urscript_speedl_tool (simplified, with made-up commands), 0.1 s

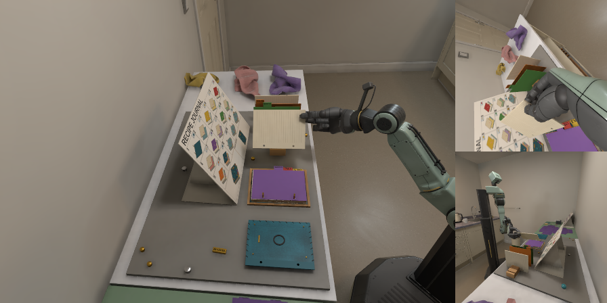R 213 624 845, -98 3 19, 15 69 71, 0, tips 19 47 148, 29 64 150, 9 64 149, -13 46 71. Base. Camera 817, -6 67 74, 100 8 0

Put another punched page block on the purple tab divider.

speedl(in_tool([-0.220, -0.028, 0.000, 0.08, 0.00, 0.58]), a=5)
rq_move(254)
set_thumb([0.000, 0.000, 0.000])
set_index([0.000, 0.000, 0.000])
set_middle([0.000, 0.000, 0.000])
set_ring([0.000, 0.000, 0.000])
set_base([0.000, 0.000, 0.00])
